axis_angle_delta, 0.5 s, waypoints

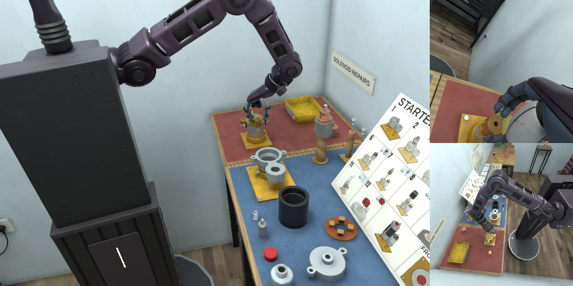R 74 -502 120, 0 0 -100, 61 80 0, 32, tips 12 16 105, 20 61 105, 6 62 105, -8 34 56, -18 32 50. Base. Camera -776 -179 645, 81 -16 -56, -27 -96 -11

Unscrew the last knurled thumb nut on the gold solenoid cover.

position: 0.0 -0.1 -0.7; rotation: 0.00 0.00 -1.00 63.7; gripper: 3.3; thumb: 0.0 -0.1 0.0; index: 0.0 0.0 0.0; middle: 0.0 0.0 0.0; ring: 0.0 0.0 -0.1; little: 0.0 0.0 -0.1
base: 0.0 0.0 0.0
